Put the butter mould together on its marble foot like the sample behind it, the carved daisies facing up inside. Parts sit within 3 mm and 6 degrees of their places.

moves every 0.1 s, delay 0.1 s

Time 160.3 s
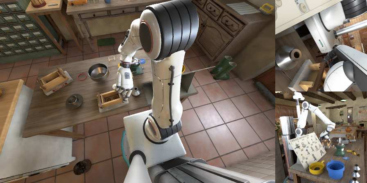C562 R474667335456588484533499406077t521501677i521634678m509564589r486560580l469559572e518538305

R501501500
R500503499
R500504499
R501504499
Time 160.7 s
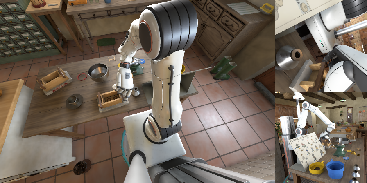C562 R474668335456588484533499406077t521501676i521634678m509564589r486561579l469559572e518539306

hold
hold
hold
Rt501506501i500494501
R500499500t500502500i500498500
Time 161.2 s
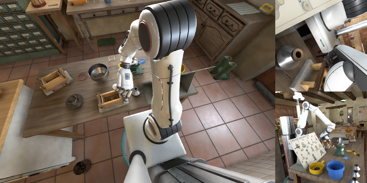C562 R474668335456588484533499406077t521501676i521634678m509564589r486561579l469559572e518539306

Rt500499500i500501500
Rt500499500i500501500
Rt500498500i500502500
Rt500498500i500502500
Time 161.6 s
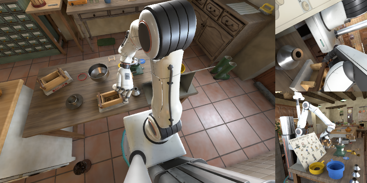C562 R474668335456588484533499406080t521499676i521636678m509564589r486561579l469559572e518539306

Rt500494500i500504500m500499503r500499502l500499502
Rm500499508
Ri500501500m500497510r500497508l501497507
R501497499m500499510r500498505l501499504
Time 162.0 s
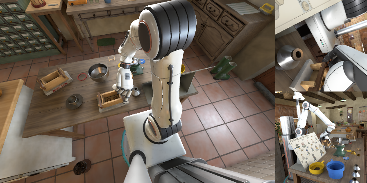C562 R474668335456588484533499406087t521493676i521640678m509562597r486559583l469557575e518539306

R502486499i501499500m500500508r500496506l501498507
R503474498500501500500r500497505l501499506
R508464490502504498500m500500503
R515457480503506497500r500500503
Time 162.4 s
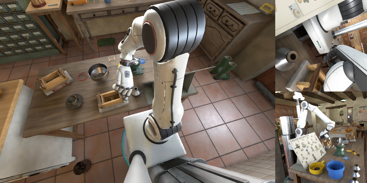C562 R476658333457589486530500405086t521493676i522639678m509562605r486555591l470556583e522535297

R520456474m500500501r500501502l500500501
R521459475499499500500
R517469481497495502500r500501502
R512479487496494503500
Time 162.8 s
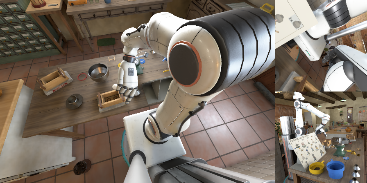C562 R484641323457589488530502405086t521493676i522639678m509562606r486556593l469556584e531532277

R507490494
R503497498
R500500500498499500500
R500500500
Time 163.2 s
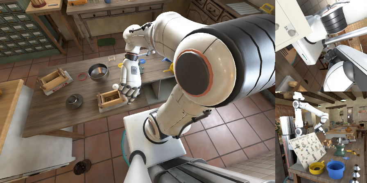C562 R485638321456588484533499406086t521493676i522639678m509562606r486557594l469556584e531531276

hold
hold
hold
hold
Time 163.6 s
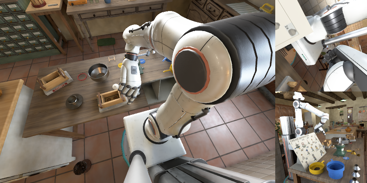C562 R485638321456588484533499406086t521493676i522639678m509562606r486557594l469556584e531531277

hold
hold
hold
hold
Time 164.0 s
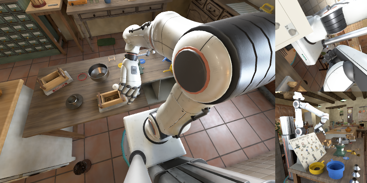C562 R485638321456588484533499406086t521493676i522639678m509562606r486557594l469556584e531531277

done
